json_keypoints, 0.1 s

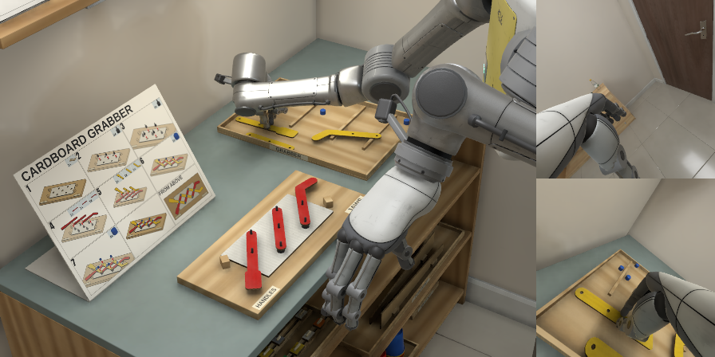R 567 -582 22, 0 -1 -100, -42 -91 1, 0, tips 17 41 133, 18 62 134, 7 48 72, -11 44 64. L 325 507 480, 0 -1 -100, -64 -76 1, 104, tips 9 10 133, 25 -112 135, 6 -113 135, -11 -113 131. Base. Camera 345 1254 1159, 10 -81 -58, -99 -10 -4
{"right": {"points": [566.5, -580.8, 142.1, 571.1, -572.7, 22.1, 562.7, -590.8, 22.2], "thumb": [17.1, 41.3, 133.3], "index": [17.6, 62.0, 134.4], "middle": [7.0, 47.8, 72.4], "ring": [-11.1, 44.3, 63.5]}, "left": {"points": [325.2, 507.8, 599.6, 285.2, 459.9, 479.9, 364.9, 554.5, 479.3], "thumb": [8.8, 9.9, 133.1], "index": [24.9, -112.5, 134.8], "middle": [6.5, -112.6, 135.3], "ring": [-11.4, -113.1, 131.3]}, "base": [0.0, 0.0, 0.000]}

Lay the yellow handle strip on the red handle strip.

{"right": {"points": [566.2, -580.9, 146.5, 570.8, -572.6, 26.5, 562.4, -590.8, 26.6], "thumb": [17.1, 48.0, 131.0], "index": [18.5, 55.2, 132.2], "middle": [7.0, 47.8, 70.3], "ring": [-11.1, 44.6, 61.6]}, "left": {"points": [325.2, 507.4, 599.8, 285.2, 459.5, 480.1, 364.9, 554.1, 479.5]}}
